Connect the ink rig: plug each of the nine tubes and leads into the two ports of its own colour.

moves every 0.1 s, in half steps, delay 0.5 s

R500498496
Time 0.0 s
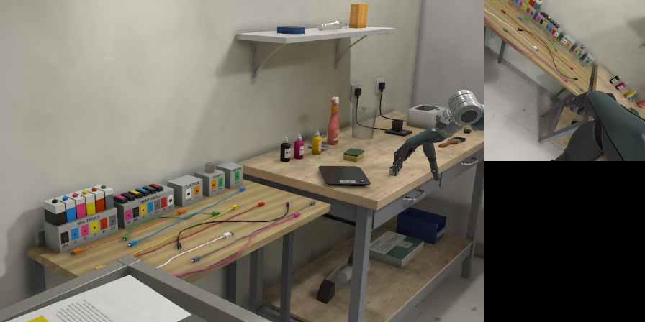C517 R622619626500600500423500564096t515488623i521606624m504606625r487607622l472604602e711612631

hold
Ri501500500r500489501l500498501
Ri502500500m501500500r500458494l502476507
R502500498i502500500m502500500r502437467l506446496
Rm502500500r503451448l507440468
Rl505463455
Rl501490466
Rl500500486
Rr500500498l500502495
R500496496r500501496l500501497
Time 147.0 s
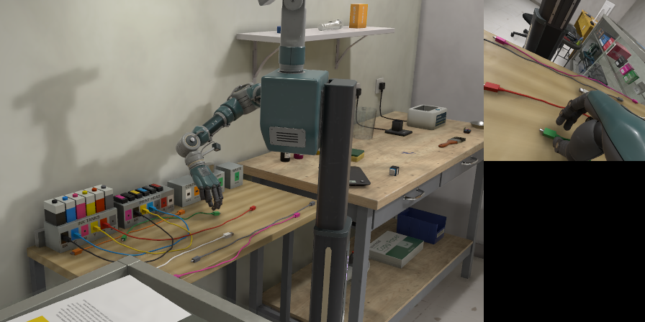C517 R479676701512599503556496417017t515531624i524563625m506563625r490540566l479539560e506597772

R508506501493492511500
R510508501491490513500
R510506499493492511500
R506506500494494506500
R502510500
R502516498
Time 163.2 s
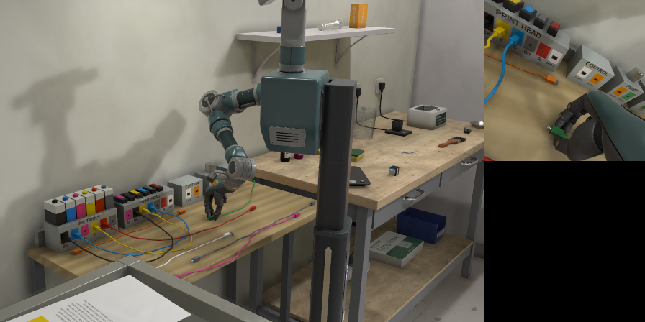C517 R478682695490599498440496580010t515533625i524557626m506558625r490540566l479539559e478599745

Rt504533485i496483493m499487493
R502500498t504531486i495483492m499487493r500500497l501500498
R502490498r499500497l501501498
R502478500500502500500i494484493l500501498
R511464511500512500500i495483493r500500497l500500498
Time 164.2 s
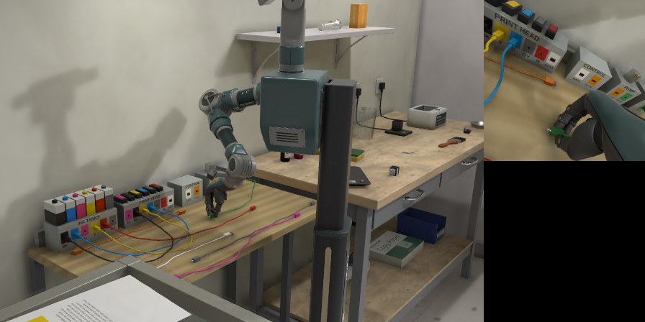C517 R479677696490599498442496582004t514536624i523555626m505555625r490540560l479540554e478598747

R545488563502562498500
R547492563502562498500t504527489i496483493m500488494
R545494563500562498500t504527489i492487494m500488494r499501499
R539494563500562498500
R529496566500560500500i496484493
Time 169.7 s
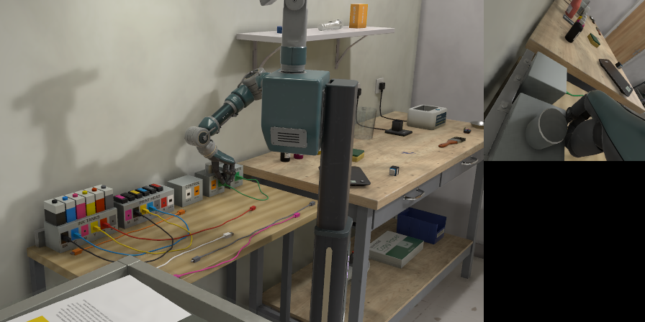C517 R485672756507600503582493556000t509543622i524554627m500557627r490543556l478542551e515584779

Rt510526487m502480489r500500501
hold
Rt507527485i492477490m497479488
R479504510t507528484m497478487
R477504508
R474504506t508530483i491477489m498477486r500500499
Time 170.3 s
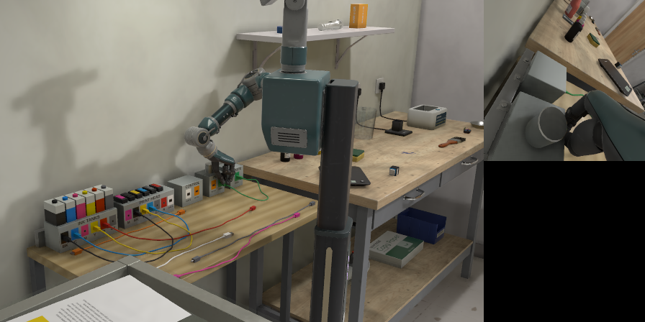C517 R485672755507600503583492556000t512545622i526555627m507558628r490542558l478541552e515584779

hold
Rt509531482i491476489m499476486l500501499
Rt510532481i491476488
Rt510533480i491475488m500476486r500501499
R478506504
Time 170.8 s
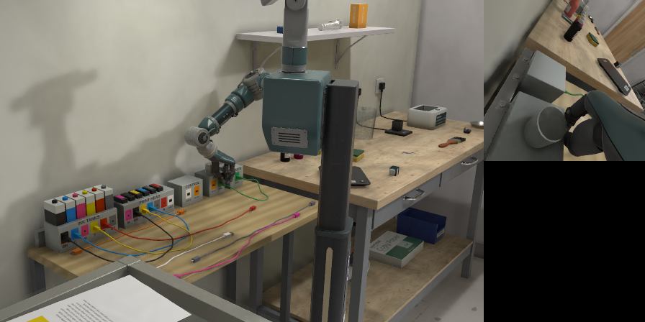C517 R485672755508600503583492555000t511545622i526554627m506558628r490542558l479541553e514584779

R476508504t510534479i491473487m500475485
R474508502t511535477m500474484
hold
hold
R472510502
R470512500
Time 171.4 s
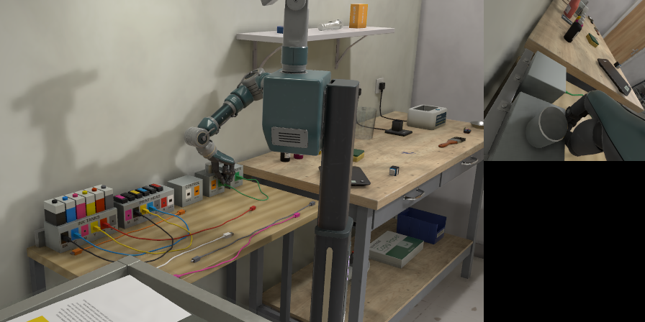C517 R485672755508600504583492555000t510546622i526555627m505558627r490543557l478542552e514584779

hold
hold
R470514500
R468516498i490471486r500500499l500500499
hold
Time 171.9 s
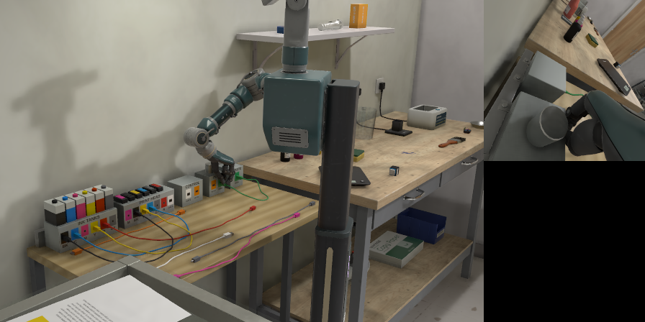C517 R484672755508600504583491555000t510546621i526555627m505559627r490543557l478542552e513585778

hold
R464518501
R462518501
R462518501
hold
hold
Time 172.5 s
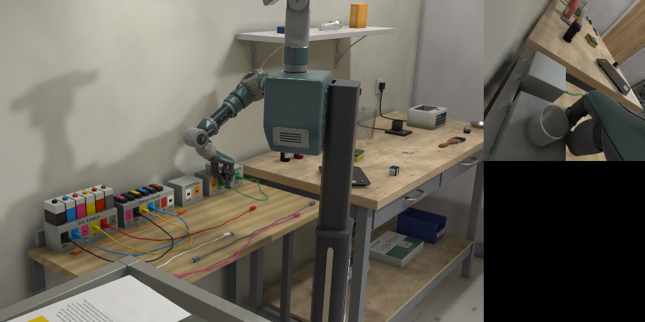C517 R484672755508600504583491555000t510547621i526556627m505559627r490543556l478542551e512585778

R484508499
R504500496
R504498496
hold
R498500494
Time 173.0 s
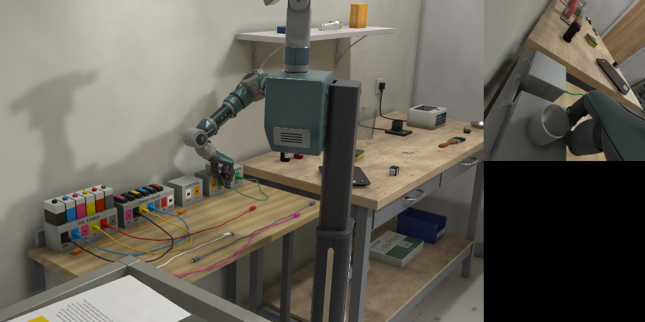C517 R484672755509600504583490554000t510548621i526557627m504560627r490543556l478542551e512585778

hold
R496500494
hold
Rt509534479i491474488
Rt507525487i493480491m500481489r500499502l500499501
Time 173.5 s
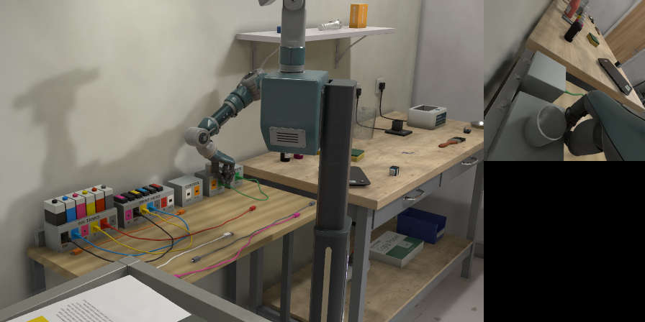C517 R485672755506600504583492556000t511546622i526555627m505558627r490543556l478542551e515584779

Rt505502498i497497498m500495495r500499504l501498505
Rt504486502i500506499m501505498r500497507l500499505
Rt505484503i500507498m502506499r500498507l501499507
Rt504483503i500508498m501506500
Rt503487502m502503500l501499503
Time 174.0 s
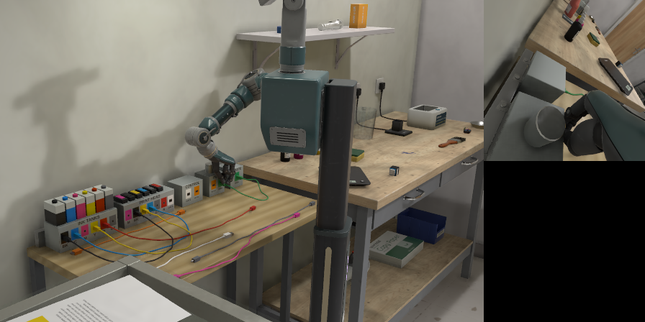C517 R485672755506600504583493556000t511546622i526555627m505558627r490543556l478542551e515584779

Rt503490501i500502500m501500500r500500502
Ri500499501
R498496496
R500490494t502496501i500499500
R507480485t502497501
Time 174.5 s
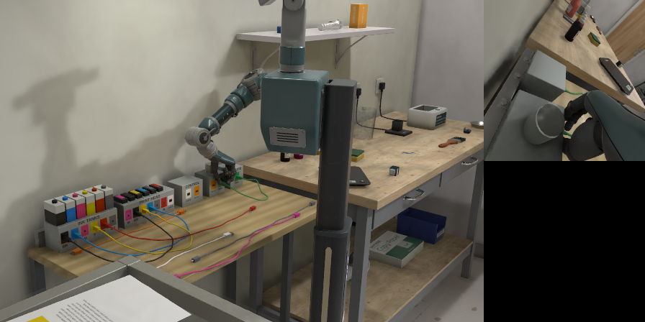C517 R485672755506600504582493556018t514531624i524564625m505564625r490540565l479539559e515584779

R516470473502496500500t502499501
R518472447504484504500t500503500
R512478425505474508500t499505499
R506482417505472510500t498505499e452504478
R502486422507474508500e442502472
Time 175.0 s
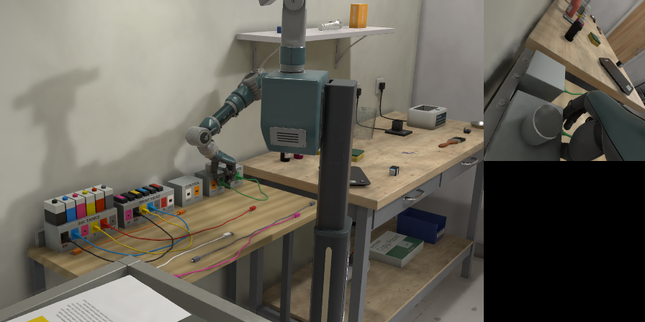C517 R485671754505600504582494556024t515525625i524564625m506564625r490540566l479539560e516584780

R500490440504478506500
R501494458502484504500e464498481
R502496478e481496489
Re494496496
R502500498
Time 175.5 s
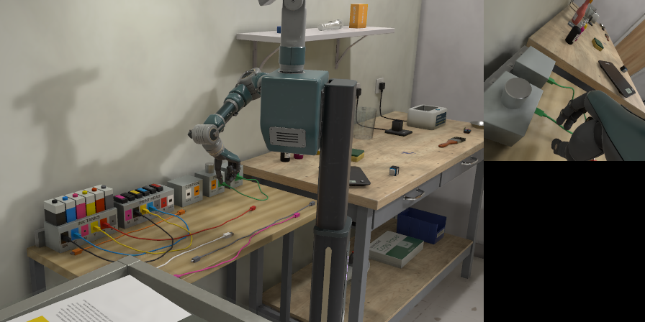C517 R487665738498600508571496570020t515529625i524564625m506564625r490540566l479539560e506584775

hold
Rt500501500
R502502504502506502500
R503502514504512504500
R504504528504520504500
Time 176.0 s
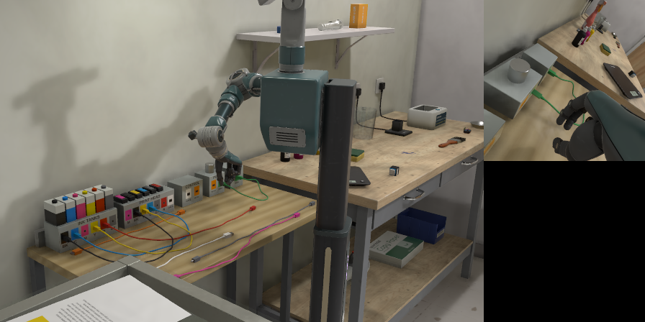C517 R487663731495599509564496577019t515530624i524564625m506564625r490540566l479539560e501583772

R505506538506526506500
R506508550509536507500
R506510556511542507500
R506512556512542505500
R504516550512536505500
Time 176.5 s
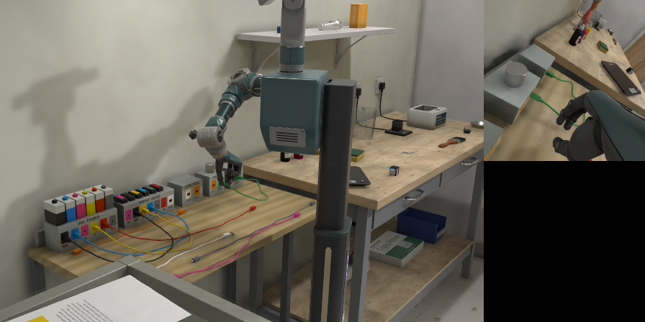C517 R487664735494599512570496571018t515530624i524564625m506564625r490540566l479539560e503583774

R502526532508524503500
R503536514504510502500
R502528504
R502516498500500500500
hold
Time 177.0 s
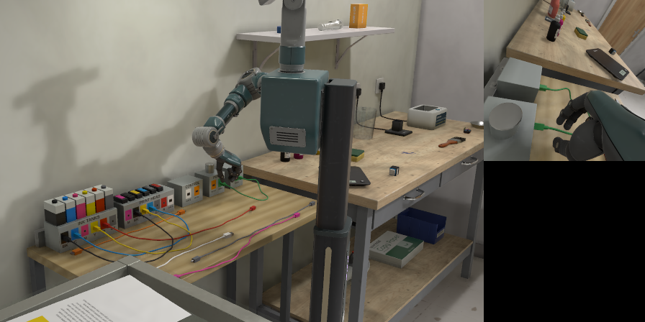C517 R489667750495597523591495542018t515530624i524564625m506564625r490540566l479539560e513584778

hold
hold
Rt500505500i500495500m500495500
hold
R500500498t500505500i500495500m500495500
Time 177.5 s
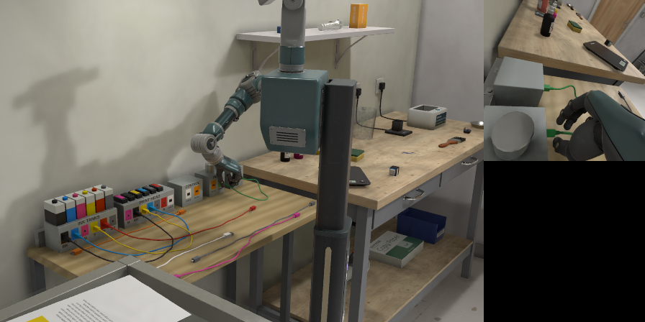C517 R489674752496597525593495537018t515530624i524564625m506564625r490540566l479539560e512587778

Rt500505500i500495500m500495500
Rt500505500i500495500m500495500
Rt500505500i500495500m500494500
Rt500500499i500494499m500493499
Ri500494500m500493499
Rt500502499i499499499m500497498
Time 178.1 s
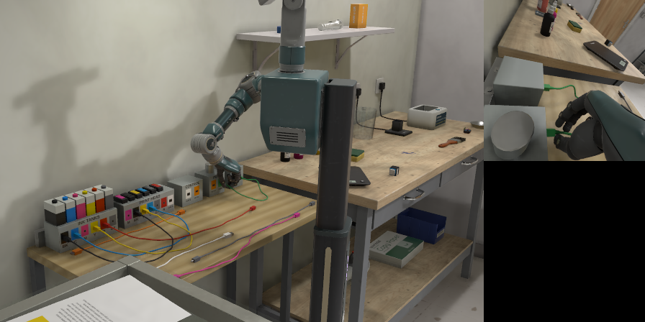C517 R489674752496597525593495537007t515536625i524558626m506558626r490540566l479539560e512587778

Rt501512497i498497498m500495497r500501499l500500499
Rt502519494i498494497m499492495r500500497l500500497
R500498498t503524491i498491496m499489494l501500497
R500498500r500500497
R496498500t502515495i498493498m499493497r500500497l501501497
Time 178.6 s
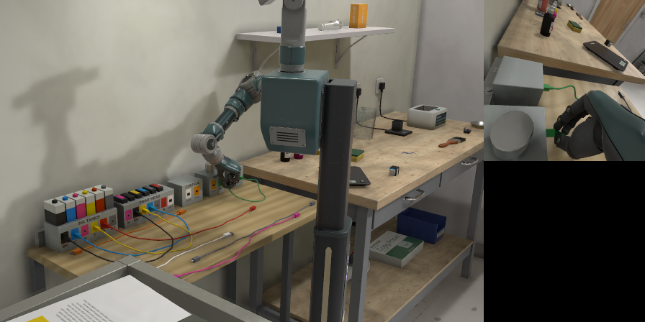C517 R489674752496597525593494538002t515536625i524551626m506554627r490540566l479539560e512587778

R492498503t502513496i498494498r500500497
R490500505t502515495i498493497r500500497l500500498
R488500507t503517494i498492497m500491496r500500497l500500498
R487500509t503518493i497490496m500490495l500500498
R485500511t504520492i497489496r500501498l500501498
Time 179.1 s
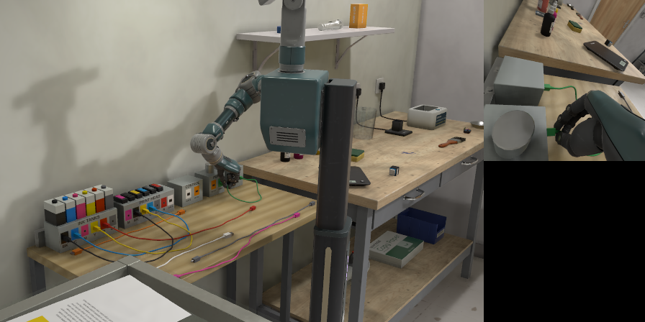C517 R489674752496597525593494538000t514540624i524553625m506553625r490540562l479539556e512587778

R483500513
R481500513m499490495r499501499l500501499
Rr499501499l500501499
R489500509502500504500
R498502500r500501499
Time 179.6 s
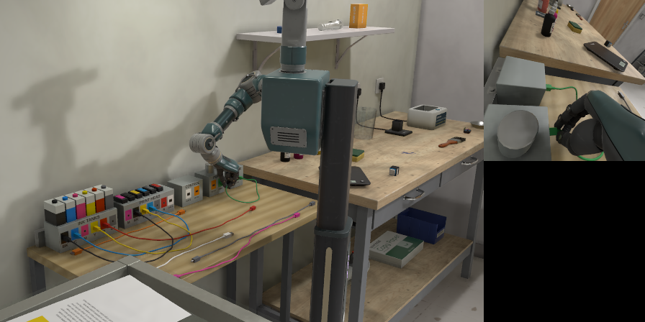C517 R488673752497597524593494537000t513541624i524554626m506553625r491540558l479540552e512587778

R502502496
hold
Rr500502499
hold
hold
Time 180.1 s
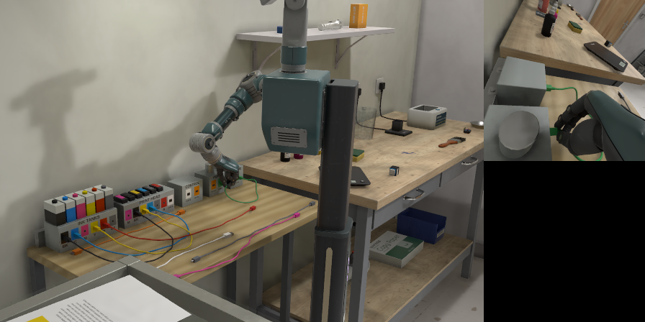C517 R488673752496597525593495537000t513541624i524554626m506553625r490541557l478541551e512587778

Rt504517493i497490496m499491496r500500501l500500501
Rt503506497i499498498m500499498l500500503
Rt502494500i501508500m500507500r500498505l501498507
Rt502489500i501510500m500510500r500497508l500499505
Rt501488501i500508500m500509500
Rt501490501m500506500r500499505l500500502
Rt500497500i499500499m500501500
Rt500501500i499499500
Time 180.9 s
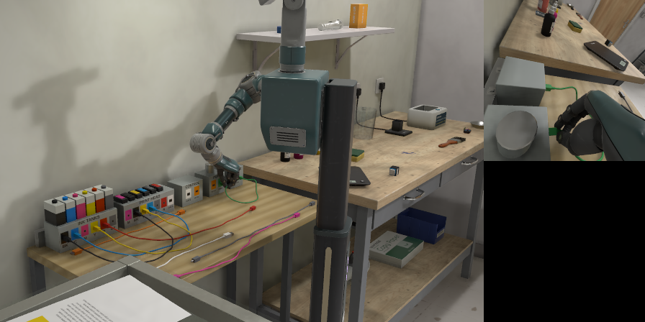C517 R488673752495597525593495537000t514541624i524555626m506554625r490543557l478541553e512587778

R502496496
R504494496l500499501
R507486491
R515476483500498500500e502484504
R514472471498490498500l501500500e496486500
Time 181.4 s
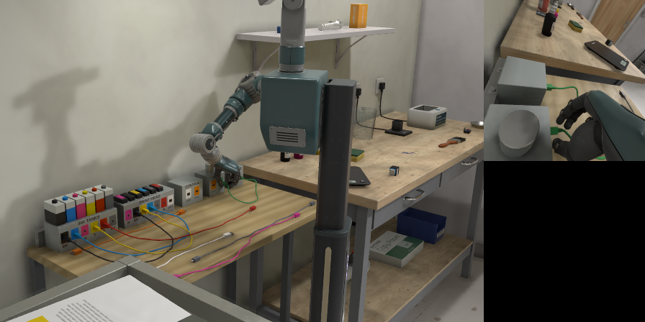C517 R488674752495597525593495537020t515529624i524563625m506564625r490540566l478540558e512587778

R507474457494476496500e486490495
R498480446490464495500e475500488
R492482440489458493500e465502483
R492484444489460493500e462496481
R492486452491464493500e469496484
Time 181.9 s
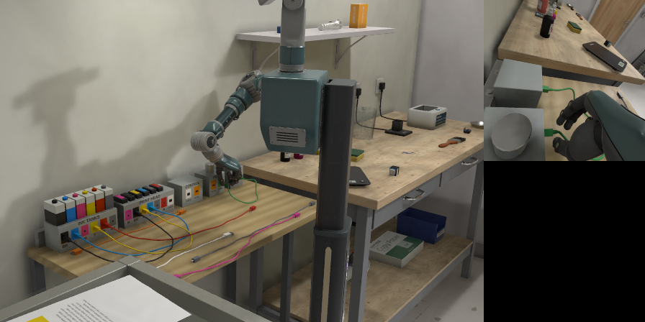C517 R490670750495597525592495539018t515530624i523563626m506564625r490540566l478539559e512584778

R493490462492472495500e479500488
R496492470494480496500e485498493
R499494480496488498500
hold
hold
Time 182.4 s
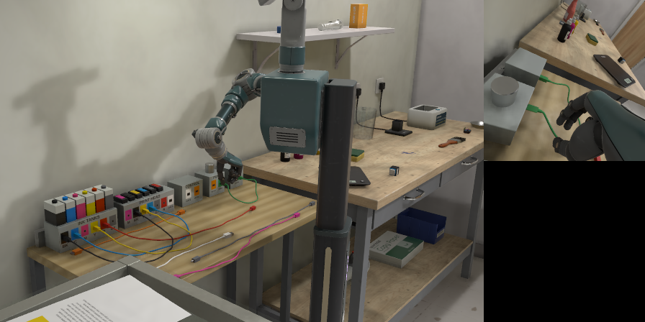C517 R488665735494599513572495570018t515530624i523563626m506564625r490540566l479539559e503584774

hold
R495500492500506500500t500497500i500504500m500503500
R489502487500514500500
R480504479500524500500t500497500e477498484
R474504474500532500500e466490476
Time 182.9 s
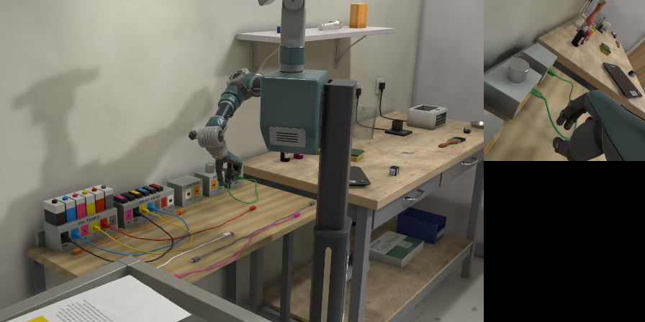C517 R487664731495599509564496577018t515530624i523563626m506564625r490540566l479539559e501584772

R465504466502542500500e464496475
R459508461500550500500
R457508459500552500500
R459508459500554500500
R457506459500554500500
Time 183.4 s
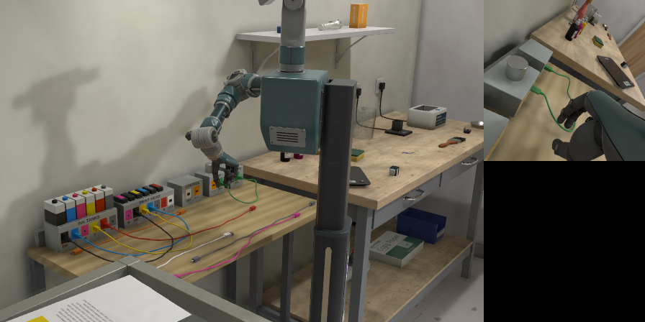C517 R483664727497599510576496565025t515527624i523567626m506567625r490540566l479539559e496583769

R457504459500554500500
R457502459500554502500
R457502459500552502500
R457504459500552500500
R457506459500554500500
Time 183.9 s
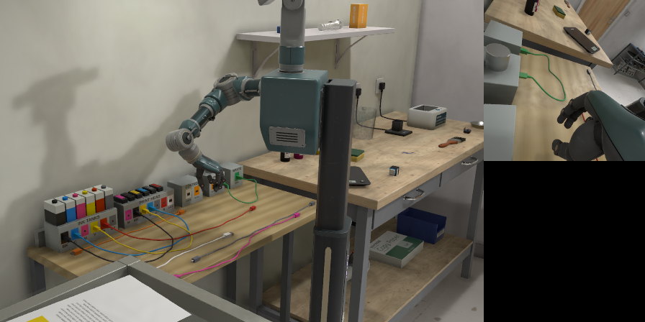C517 R472667717503599511597495522025t515527624i523567626m506567625r490540566l479539559e488588762

R459510461500554500500
R459516463498550502500
R468522472498542502500
R475526482500534502500
R485528493500524500500
